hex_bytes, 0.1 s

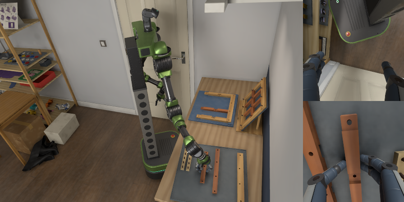R 187 1397 979, 0 100 0, -96 0 28, 28, tips 0 -24 145, 12 22 146, -12 22 147. L -81 1521 1928, 7 100 -2, -97 7 24, 126, tips 0 75 145, 12 -74 147, -12 -74 147. Base. Camera 2205, -8 60 80, 99 13 0

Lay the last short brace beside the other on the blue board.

800800800800800800E758008467EF8007EC7F58007CF7FB800800800800800800000800800800800800800800800800800800800
